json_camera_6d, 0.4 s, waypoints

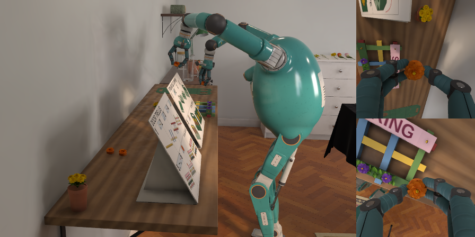R 162 -223 2464, -16 94 30, -39 -34 86, 21, tips 0 -19 145, 12 20 146, -12 19 146. L -8 -295 2113, -27 89 37, -96 -27 -5, 21, tips 0 19 145, 12 -19 146, -12 -19 146. Base. Camera 582, 1 -96 -27
{"right": {"position": [0.162, -0.223, 2.464], "rotation": [-0.907, -0.022, -0.421, -0.390, -0.335, 0.858], "gripper": 0.021, "thumb": [0.000, -0.019, 0.145], "index": [0.012, 0.020, 0.146], "middle": [-0.012, 0.019, 0.146]}, "left": {"position": [-0.008, -0.295, 2.113], "rotation": [-0.059, 0.366, -0.929, -0.961, -0.271, -0.046], "gripper": 0.021, "thumb": [0.000, 0.019, 0.145], "index": [0.012, -0.019, 0.146], "middle": [-0.012, -0.019, 0.146]}, "base": [0.000, 0.000, 0.000]}

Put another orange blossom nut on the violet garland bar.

{"right": {"position": [0.200, -0.158, 2.474], "rotation": [-0.723, 0.175, -0.668, -0.691, -0.209, 0.692], "gripper": 0.006, "thumb": [0.000, -0.006, 0.140], "index": [0.012, 0.009, 0.142], "middle": [-0.012, 0.009, 0.143]}, "left": {"position": [0.010, -0.209, 2.166], "rotation": [0.051, 0.360, -0.932, -0.988, -0.120, -0.100], "gripper": 0.007, "thumb": [0.000, 0.010, 0.142], "index": [0.012, -0.011, 0.143], "middle": [-0.012, -0.012, 0.144]}, "base": [0.000, 0.000, 0.000]}
